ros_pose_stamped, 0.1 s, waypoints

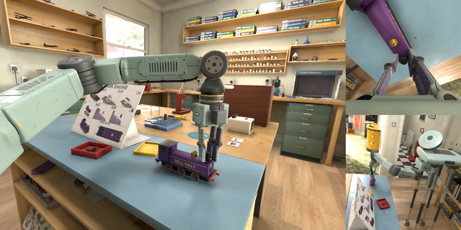R 696 -135 87, 0 0 -100, 87 -50 0, 24. Base. Camera 258 -315 294, 80 56 -20, 57 -82 2
pose: {position: {x: 0.6961, y: -0.1351, z: 0.0869}, orientation: {x: 0.866, y: 0.501, z: 0.002, w: 0.000}}
gripper: {position: 0.0238}
base: {forward: 0.0000, left: 0.0000, turn_left: 0.000}

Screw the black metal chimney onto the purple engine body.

pose: {position: {x: 0.6965, y: -0.1347, z: 0.0872}, orientation: {x: 0.803, y: 0.596, z: 0.002, w: 0.000}}
gripper: {position: 0.0098}
base: {forward: -0.0001, left: -0.0003, turn_left: 0.000}
